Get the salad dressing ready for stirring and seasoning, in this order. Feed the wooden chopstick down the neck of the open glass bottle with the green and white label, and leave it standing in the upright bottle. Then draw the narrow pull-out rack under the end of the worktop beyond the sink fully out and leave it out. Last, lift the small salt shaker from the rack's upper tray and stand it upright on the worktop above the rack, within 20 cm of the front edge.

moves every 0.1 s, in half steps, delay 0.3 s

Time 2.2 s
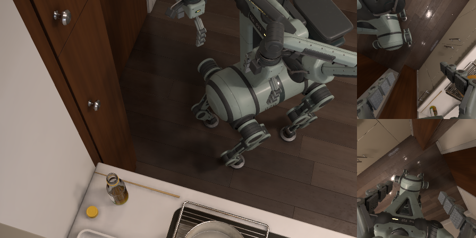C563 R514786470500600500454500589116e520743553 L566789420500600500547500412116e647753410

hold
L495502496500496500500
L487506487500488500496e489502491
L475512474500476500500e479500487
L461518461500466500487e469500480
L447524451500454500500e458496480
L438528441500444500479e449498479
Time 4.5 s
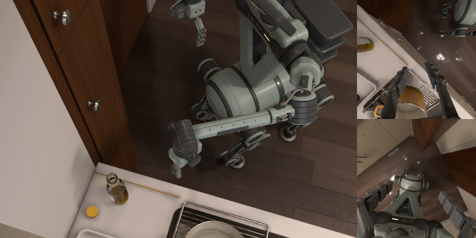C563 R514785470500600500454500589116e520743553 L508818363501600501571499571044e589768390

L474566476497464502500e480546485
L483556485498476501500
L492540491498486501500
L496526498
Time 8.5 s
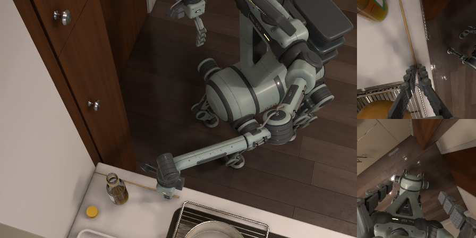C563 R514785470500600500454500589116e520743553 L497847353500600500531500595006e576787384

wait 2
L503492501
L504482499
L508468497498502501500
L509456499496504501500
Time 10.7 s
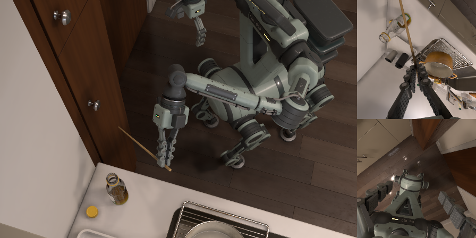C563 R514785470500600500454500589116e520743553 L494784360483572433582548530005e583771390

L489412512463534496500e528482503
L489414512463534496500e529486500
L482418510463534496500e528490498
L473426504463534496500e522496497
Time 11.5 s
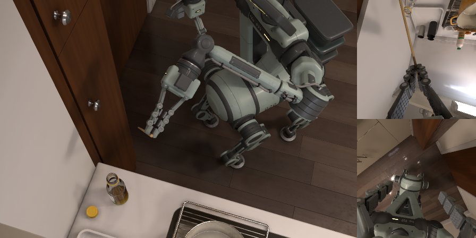C563 R514786470500600500454500589116e520743553 L488746365447531421583538459005e594764392

L425476468466532496500e485524488
L432480471467530498500e482522491
L445488477473526499500e484520491
L460494484480520499500e486516493
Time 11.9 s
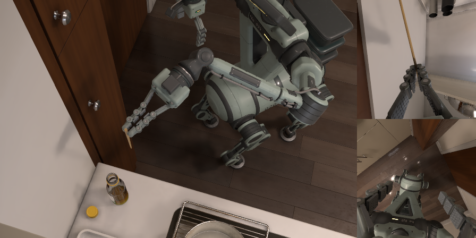C563 R514785470500600500453500589116e520743553 L474736360429513431570519431005e593766390

L476500490490510500500
L489504495496504501500
L496504498
hold
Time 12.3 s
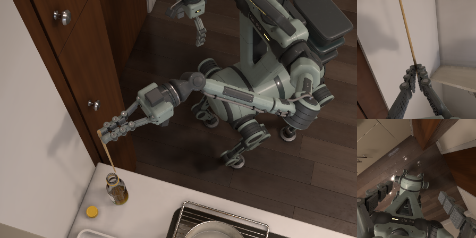C563 R514785470500600500454500589116e520743553 L462733355417501445555502417005e589770388

hold
hold
L499506503
L498512504
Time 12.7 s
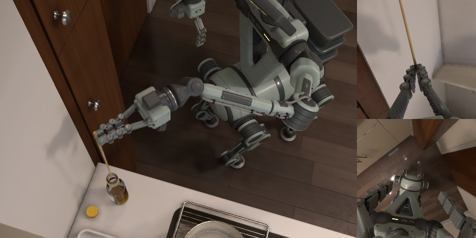C563 R514785470500600500454500589116e520743553 L460734354416500446554500416005e589771388

L497522502
L498534501
L500550500
L500564500e513530477
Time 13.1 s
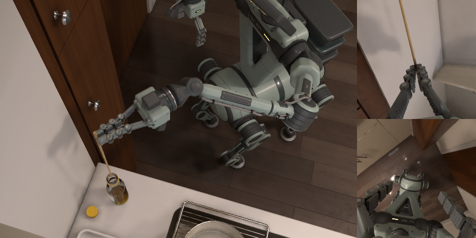C563 R514785470500600500454500589116e520743553 L460735355416500446554500416005e589771388

L500578500e514538474
L499590498e519530478
L499596498e520520484
L498596501e517512489
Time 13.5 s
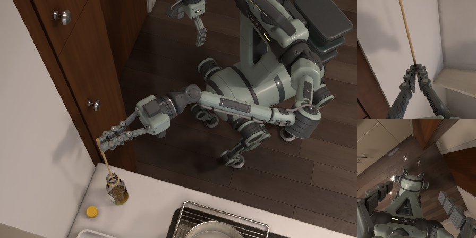C563 R514786470500600500454500589116e520743553 L460750355416500446554500416005e592778383

L498594501e512516489
L500588500e509514492
L500572500e504514492
L500552500
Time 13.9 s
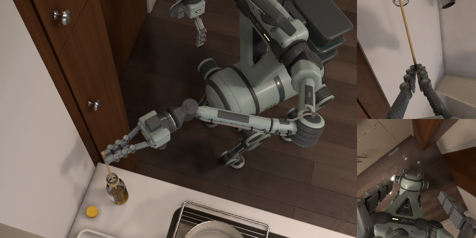C563 R514785470500600500453500589116e520743553 L460769355416499446554500416005e595781380

L500532500
L499516498500500500539
L500506500
L500502500
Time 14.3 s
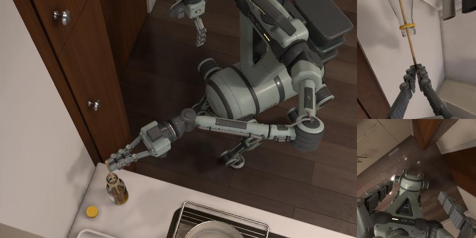C563 R514785470500600500453500589116e520743553 L460783355416500446554500416005e596785378

hold
hold
hold
hold
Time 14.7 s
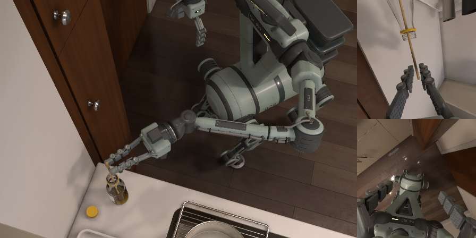C563 R514785470500600500454500589116e520743553 L460784355416500446554500416029e596786378

hold
hold
hold
hold
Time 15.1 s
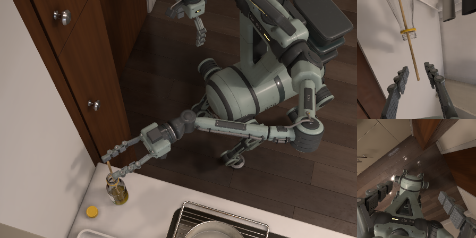C563 R514785470500600500454500589116e520743553 L460784355416500446554500416045e596785378

R496508493494502499500 L504500502
R492516484491502497496 L507498503
R484530472483504497500 L509496506
R476542458476508497488 L514496510
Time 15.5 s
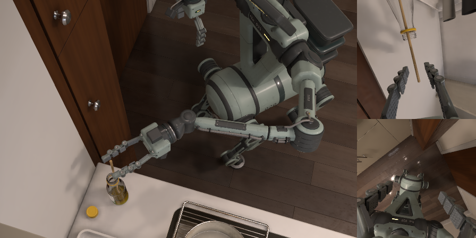C563 R514786470500600499454501589116e520743553 L460784355416500446554500416045e596785378

R468552449469510494500e469524519 L521494513
R466558443466510492482e464528522 L525492515
R464562440464510493500e460532523 L530490519
R463562438462512494490e460534520 L533488521
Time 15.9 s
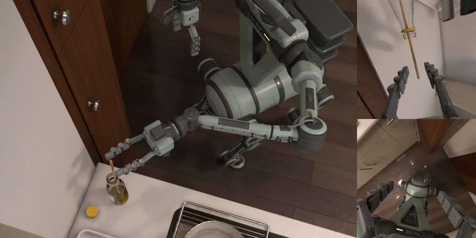C563 R510793463502599484458515589109e516746555 L463784357416500446554500416045e598785377

R464560440461512493500e461538517 L536486521
R466560439463510491489 L537486523
R464562440464512493500 L540486526
R464562440462512494489 L542486527
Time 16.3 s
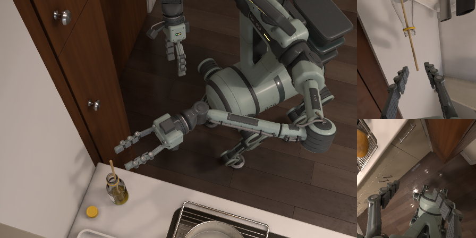C563 R502807449505591458467541585087e507753559 L470781361416500446554500416045e604784377

R464560440461512493500 L542486527
R462560441461512493489e465542488 L540486526e532504497
R462562441462512494500e467542479 L538486525e529506497
R465560442462510494489e465546470 L538486525e529504500
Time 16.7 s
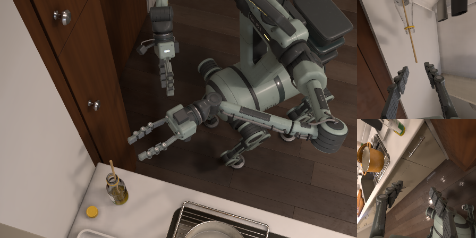C563 R494821436506575435476565573071e498762560 L479778367416500446554500416045e612784376

R465560442464510493500 L537486523e527502501
R462560441464512493489 L533488521e524502500
R462562441464512493500 L530490519e522502500
R462562441462512494489 L526490516e517502500
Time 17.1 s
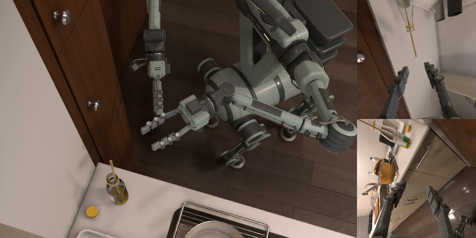C563 R487834422504554416486584553055e490772555 L488775373416500446554500416045e618785376

R462562441462512494500 L522492514
R465560442464512493489 L515494512
R466560446467510494500 L510496508
R470560448472508495494e496614455 L508498504
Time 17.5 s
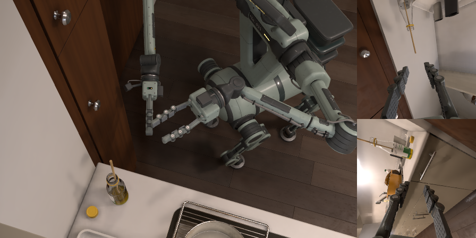C563 R479848409498529404494596529039e482789545 L495773377416500446554500416045e623785376

R476556454481506496500
R484546455489504498500
R487536456494504499500
R489524455
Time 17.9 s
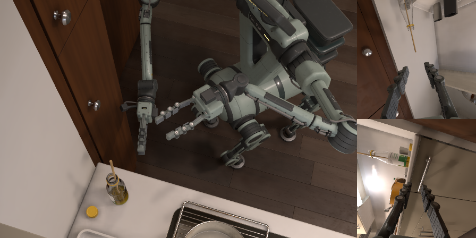C563 R472861397493507401500600507028e478816536 L497772378416500446554500416045e625785376

R490514453
R491506455
R492502460
R491500465
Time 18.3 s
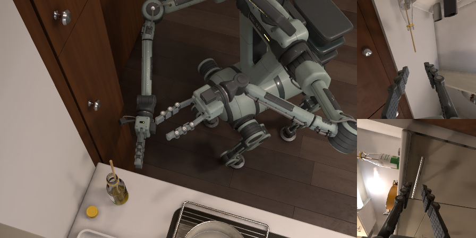C563 R469868386491503400501600503028e482828523 L497772378416500446554500416045e625785376

R493500476
R497500485
R498502494
hold
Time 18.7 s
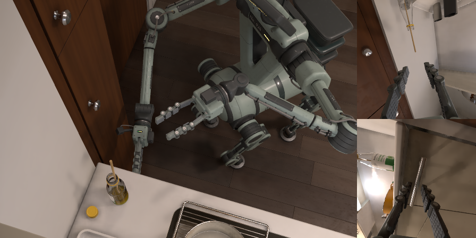C563 R467868379491503400501600503028e485829516 L497772378416500446554500416045e625785376

R500500500
R500500500500500500473
R500500500
hold
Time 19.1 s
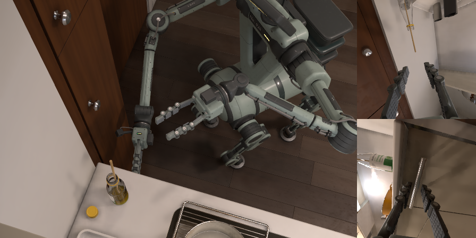C563 R467868378491503400501600503028e486829514 L497772378416500446554500416045e625785376

hold
hold
hold
hold
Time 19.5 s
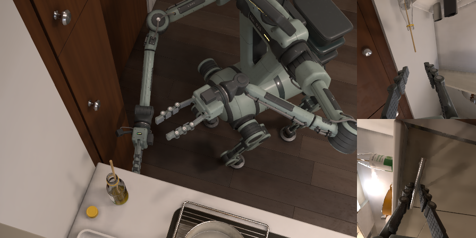C563 R467868378491503400501600503012e486829514 L497772378416500446554500416045e625785376

hold
R502502506
R506502515
R511502534
